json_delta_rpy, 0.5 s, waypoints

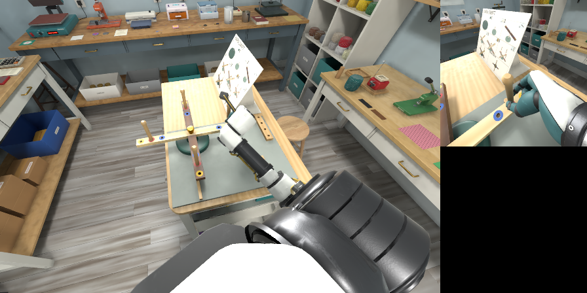R 492 -436 127, 60 12 -79, 20 -98 0, 5, tips 16 32 124, 16 58 125, 6 46 63, -10 42 56, -22 42 51. Base. Head -37 52. Camera 51 -50 668, 49 -37 -78, -60 -80 0

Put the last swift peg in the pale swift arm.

{"arm": {"position": {"x": 1.6, "y": -1.2, "z": -12.0}, "grip": 0.00, "thumb": {"thumb_x": 0.5, "thumb_y": 11.6, "thumb_z": -3.2}, "index": {"index_x": 1.2, "index_y": -9.4, "index_z": -3.4}, "middle": {"middle_x": 0.0, "middle_y": 0.0, "middle_z": -0.1}, "ring": {"ring_x": 0.7, "ring_y": -0.8, "ring_z": 1.0}, "little": {"little_x": 0.5, "little_y": 0.1, "little_z": 0.1}}, "base": {"forward": 0.3, "left": 0.1, "turn_left": 0.0}}
